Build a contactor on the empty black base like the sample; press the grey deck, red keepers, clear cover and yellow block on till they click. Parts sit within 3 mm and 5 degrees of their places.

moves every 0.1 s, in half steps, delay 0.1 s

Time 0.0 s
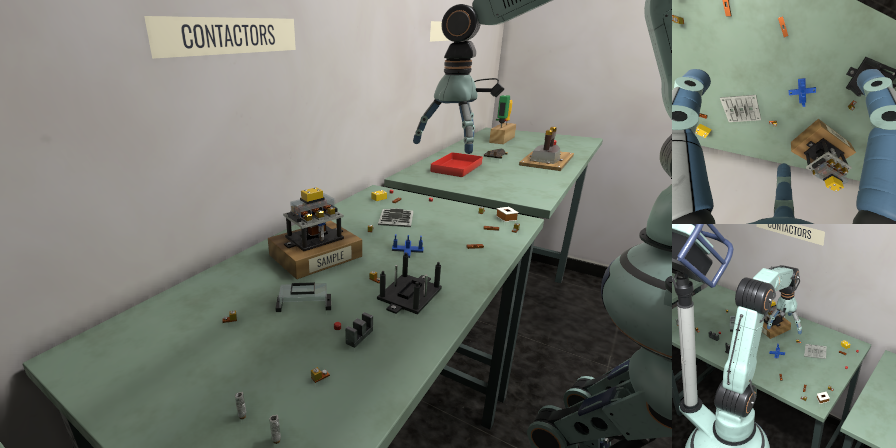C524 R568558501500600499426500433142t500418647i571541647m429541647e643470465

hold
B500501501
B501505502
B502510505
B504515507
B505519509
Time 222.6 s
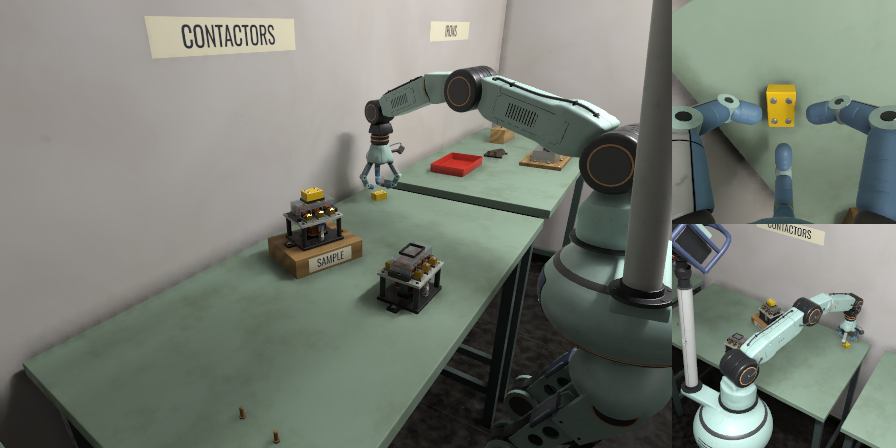C524 R534618589501600499502499400046t500469632i527515632m473515633e582532521

hold
hold
R497510500
R494518501502502501500
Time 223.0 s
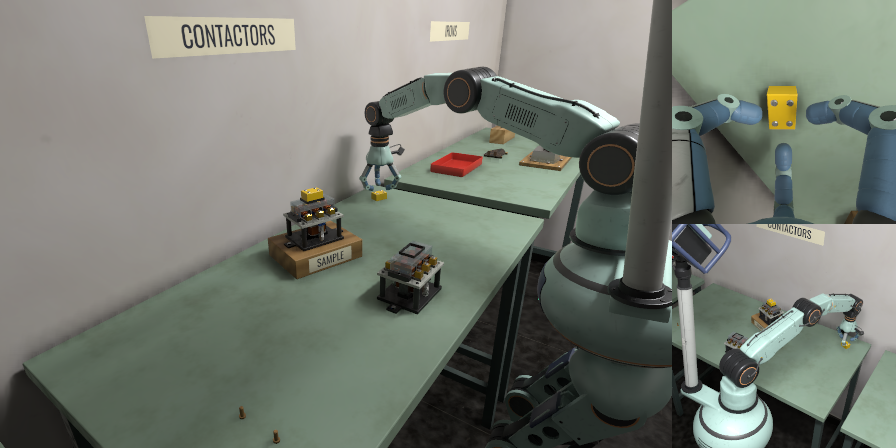C524 R534619589500600500502500400046t500469632i527515632m473515633e582532521

R496522499
R498520499
R500520500
R500516500
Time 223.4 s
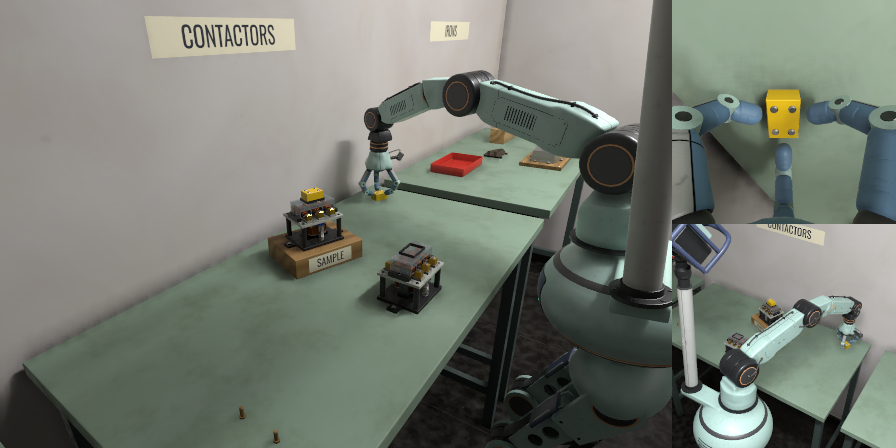C524 R533623589500600500501500400046t500469632i527515632m473515633e582534521

hold
hold
hold
Rt500503500i496498500m505498500
hold
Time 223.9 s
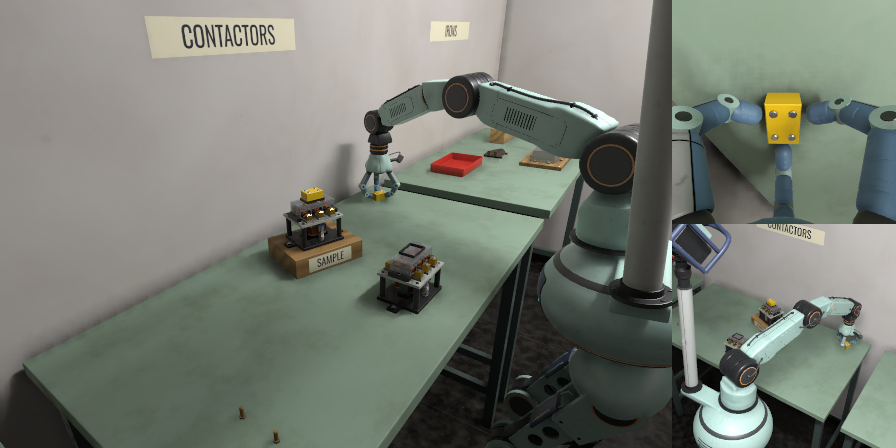C524 R533625589500600500501500400046t500469632i527515632m473515633e582535521

Rt500504500i496498500m505498500
Rt500505500i496498500m505497500
Rt500505500i496498500m505497500
Rt500504500i496498500m505497499
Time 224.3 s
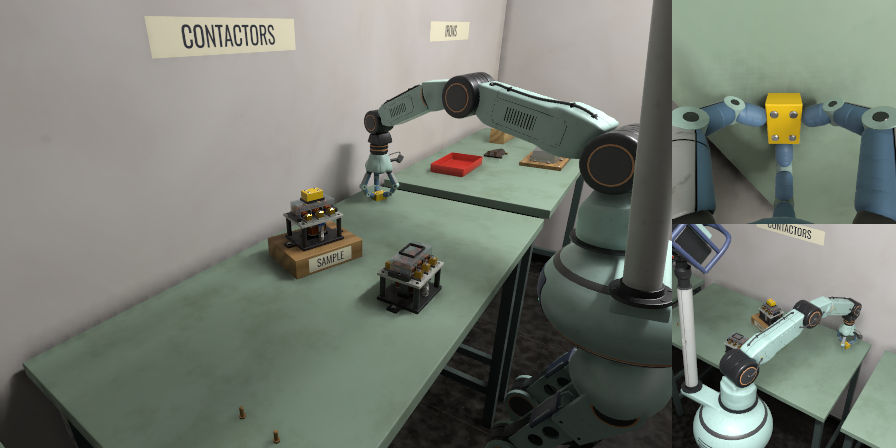C524 R533625589500600500501500400035t500475633i522513633m479512633e582535521

Rt500500499i498499499m502499498
Rt500502498i496497497m505497497
Rt500504497i493496495m507496495
Ri493496496
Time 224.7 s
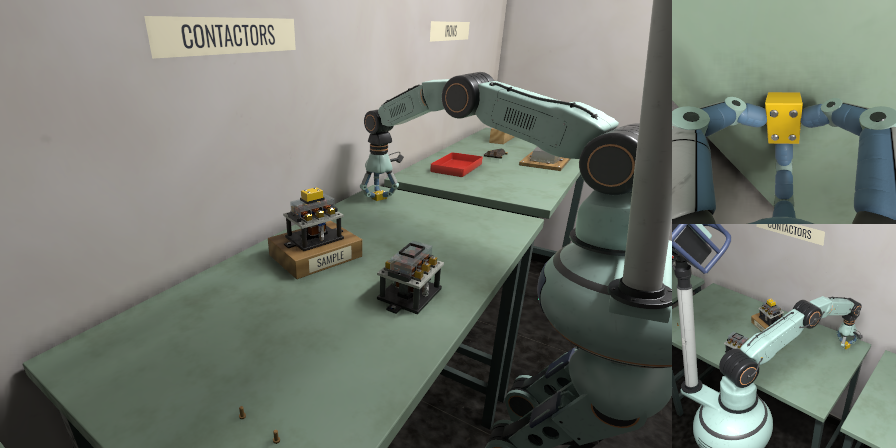C524 R533625589500600500501500400033t500475632i521512632m480511632e582535521

hold
Rm505497498
hold
Ri494495496
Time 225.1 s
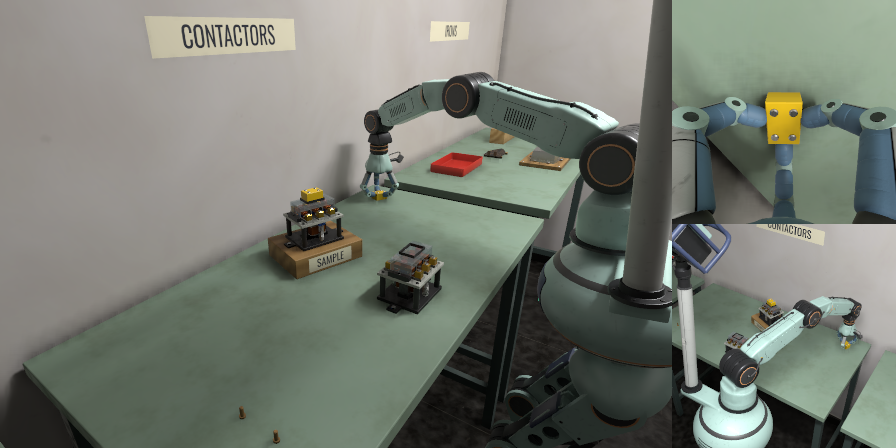C524 R533625589500600500501500400032t500475632i521513632m481511632e582535521

hold
R500494500
R501480498
R501468488
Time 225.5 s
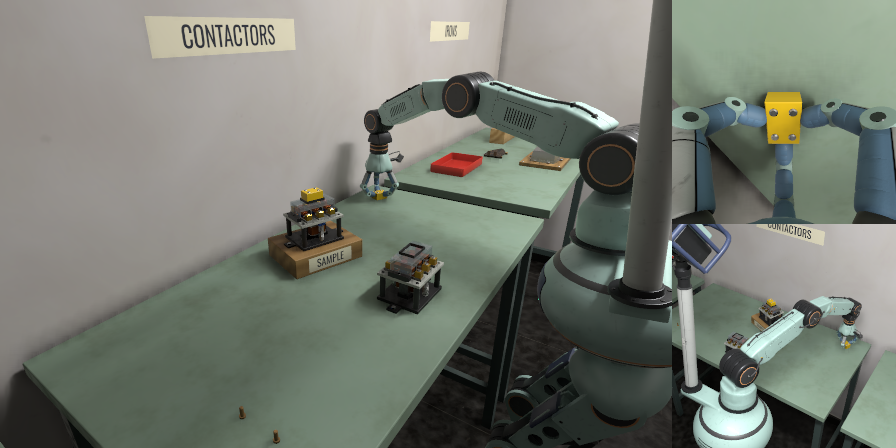C524 R533624589500600500501500400032t500475632i521512632m482511632e582535521

R501462476
R501462453500498500500
R501468430500496500500
R500472407500494500500
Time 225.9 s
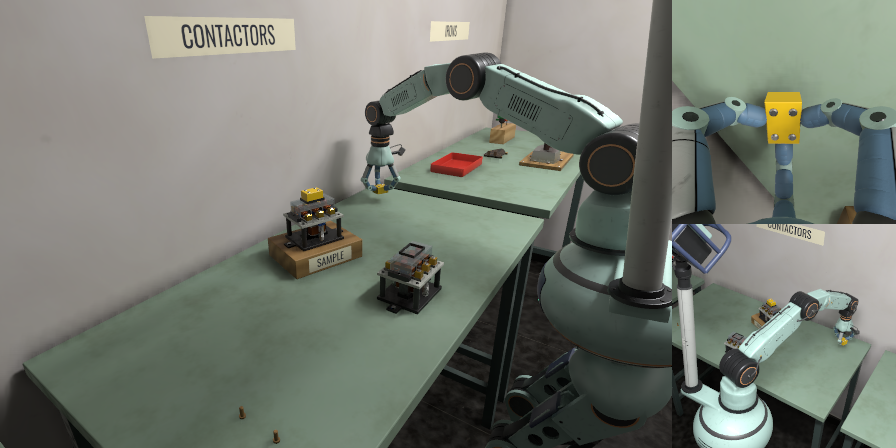C524 R534616581500600501502501400032t500475632i521512632m482511632e582524517

R503474391500492500500t500505497i495494496m503498499
R503474381498490499500m500499500
R502476378498490499500i496493497m502499499
R502478378498490499500
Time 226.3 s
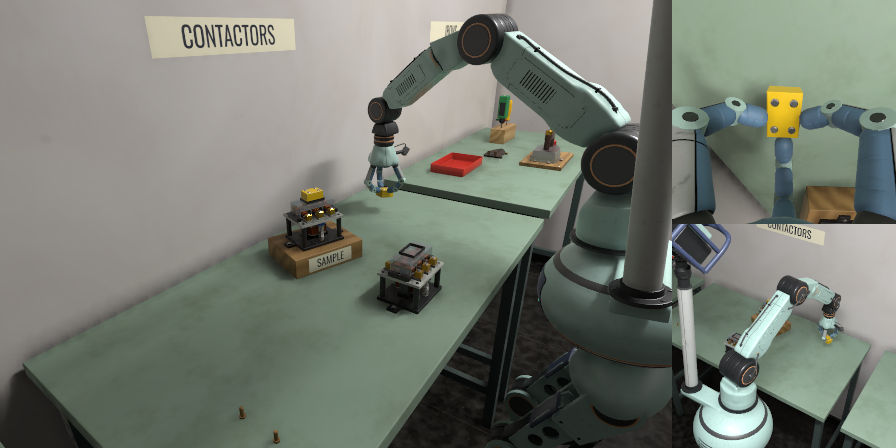C524 R534611557499600501508501400029t500475632i520513632m485508630e584504504

R503478381498490499500
R503476381498490499500
R502476378498490499500
R501478380498490499500
